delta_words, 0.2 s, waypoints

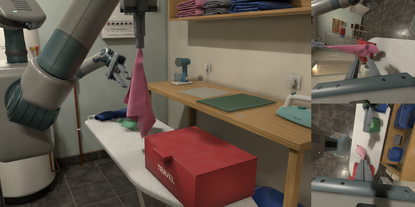R -60 52 1071, 0 99 11, 88 -5 46, 2. L -136 219 1226, 42 37 -83, -46 87 16, 31. Base. Camera 1369, 0 25 97, 100 2 0

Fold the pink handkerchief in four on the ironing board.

R right 0 open 1 L right 0 tipaway 0 B500500500
